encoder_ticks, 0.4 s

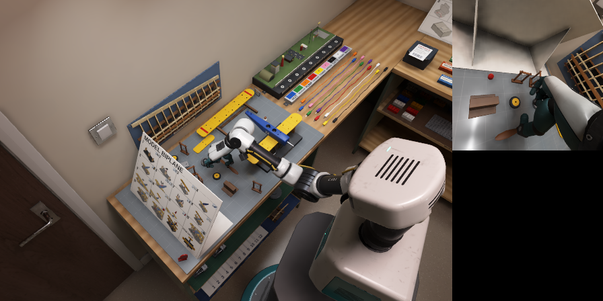R joints 23 14 90 37 -83 -35, 532 -251 928, -2 2 -100, 78 62 0, 29, tips 16 17 107, 16 77 107, 6 44 74, -10 40 66, -21 39 60. Torso joints 449. Base. Camera 126 331 2071, 30 -48 -82, -87 -48 -4
2306,2212,3070,2472,1102,1651,29,16,17,107,16,77,107,6,44,74,-10,40,66,-21,39,60,449,0,0,2048

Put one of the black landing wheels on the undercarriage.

2292,2157,3010,2396,1182,1644,29,16,16,107,16,78,107,6,44,75,-10,40,66,-21,39,60,449,0,0,2048
